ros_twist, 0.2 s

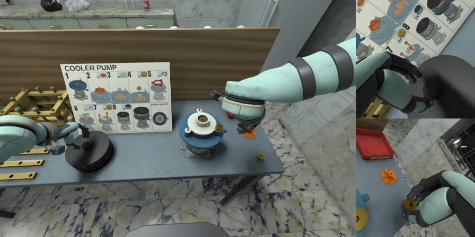R 409 -223 188, 0 1 -100, 41 -91 -1, 16, tips 13 25 104, 21 55 105, 6 53 105. L 440 331 103, 0 0 -100, -99 17 0, 36, tips 13 -15 104, 20 -63 105, 5 -63 105. Base. Head -2 41. Camera 149 -2 551, 65 -3 -76, -4 -100 1

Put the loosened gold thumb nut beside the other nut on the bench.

right_twist: {linear: {x: -0.018, y: -0.129, z: -0.173}, angular: {x: 0.00, y: -0.02, z: -1.87}}
right_gripper: {position: 0.001}
right_thumb: {thumb_x: 0.000, thumb_y: 0.000, thumb_z: 0.000}
right_index: {index_x: 0.000, index_y: 0.000, index_z: 0.000}
right_middle: {middle_x: 0.000, middle_y: 0.000, middle_z: 0.000}
left_twist: {linear: {x: 0.000, y: 0.000, z: 0.000}, angular: {x: 0.00, y: 0.00, z: 0.00}}
left_gripper: {position: 0.036}
left_thumb: {thumb_x: 0.000, thumb_y: 0.000, thumb_z: 0.000}
left_index: {index_x: 0.000, index_y: 0.000, index_z: 0.000}
left_middle: {middle_x: 0.000, middle_y: 0.000, middle_z: 0.000}
cmd_vel: {linear: {x: 0.000, y: 0.000}, angular: {z: 0.00}}
head: {pan: 0.00, tilt: 0.00}
